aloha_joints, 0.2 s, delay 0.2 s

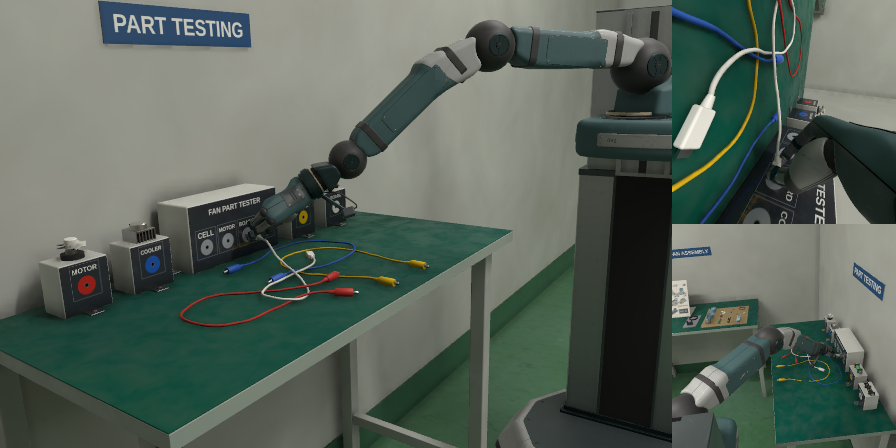R joints 44 76 56 -12 -64, 627 -588 850, 2 -78 -63, 100 3 0, 2, tips 19 35 124, 16 58 126, 7 45 63. Torso joints 668. Base. Camera 1487 220 1148, -79 -56 -24, -57 82 -3
[0.774, 1.318, 0.977, -0.201, -1.120, 0.02, 0.019, 0.035, 0.124, 0.016, 0.058, 0.126, 0.007, 0.045, 0.063, 0.668, 0.000, 0.000, 0.000]

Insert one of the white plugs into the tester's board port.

[0.781, 1.335, 1.053, -0.449, -1.123, 0.00, 0.022, 0.076, 0.102, 0.025, 0.017, 0.100, 0.007, 0.045, 0.063, 0.668, 0.000, 0.000, 0.001]
